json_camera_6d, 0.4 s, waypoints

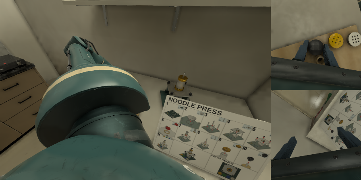R 382 183 141, 0 75 66, -40 -61 69, 110. L 2 137 678, 28 92 27, -81 38 -44, 39. Base. Head 66 42. Camera 590, 0 -75 -66
{"right": {"position": [0.382, 0.183, 0.141], "rotation": [-0.917, 0.265, -0.298, -0.399, -0.609, 0.686], "gripper": 0.110}, "left": {"position": [0.002, 0.137, 0.678], "rotation": [0.511, 0.095, -0.855, -0.812, 0.379, -0.443], "gripper": 0.039}, "base": [0.000, 0.000, 0.000], "head": [1.159, 0.726]}

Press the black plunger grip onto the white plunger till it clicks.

{"right": {"position": [0.382, 0.183, 0.141], "rotation": [-0.917, 0.265, -0.298, -0.399, -0.609, 0.686], "gripper": 0.110}, "left": {"position": [0.003, 0.128, 0.671], "rotation": [0.511, 0.094, -0.854, -0.812, 0.379, -0.444], "gripper": 0.000}, "base": [0.000, 0.000, 0.000], "head": [1.159, 0.726]}
